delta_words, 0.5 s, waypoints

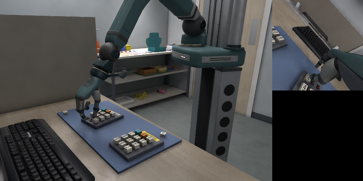R -166 304 666, 1 100 5, -72 4 -69, 13, tips 15 27 124, 15 67 126, 6 44 75. Camera 365, 0 30 95, 100 0 0

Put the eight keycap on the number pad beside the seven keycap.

R left 131 down 5 away 119 tipaway 2 cw 17 tipright 5 close 1t500500500i500500500m500499499
